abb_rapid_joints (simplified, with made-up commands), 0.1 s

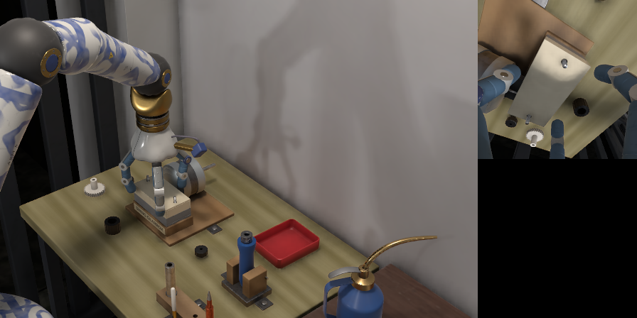R joints -19 34 8 92 -5 55 -157, 513 210 79, -1 0 -100, -100 -10 1, 94, tips 0 -55 147, 48 28 147, -47 27 147. Torso joints 429. Base. Camera -40 -891 950, 47 70 -55, 83 -56 0
MoveAbsJ [-19.3,33.7,7.5,92.2,-4.9,54.7,-157.0], v10, fine, tool0;
g_MoveTo 94.0;
Set_thumb [0.0,-55.2,147.0];
Set_index [47.6,27.7,146.8];
Set_middle [-47.4,27.5,147.0];
Set_torso [428.6];
Set_base [0.0,0.0,0.0];

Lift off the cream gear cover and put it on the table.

MoveAbsJ [-19.5,34.2,7.4,92.6,-5.0,53.7,-156.9], v50, fine, tool0;
g_MoveTo 94.6;
Set_thumb [0.0,-55.5,147.0];
Set_index [47.9,28.0,146.8];
Set_middle [-47.7,27.8,147.0];
Set_base [-0.1,0.0,0.0];
